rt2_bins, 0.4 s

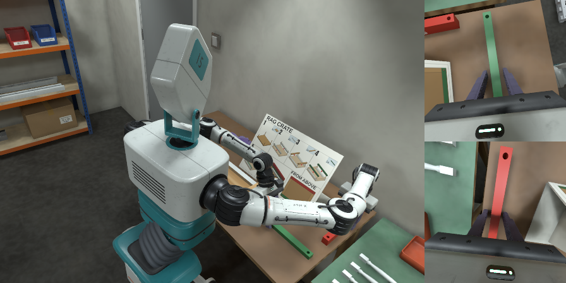R 565 -439 20, 0 0 -100, 12 99 0, 45. L 347 -230 19, -6 -40 -91, -99 15 0, 45. Base. Camera -429 -597 941, 61 57 -56, 70 -71 4

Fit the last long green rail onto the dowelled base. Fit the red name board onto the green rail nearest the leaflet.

0 128 128 128 127 128 128 231 128 128 128 128 128 128 231 128 128 128
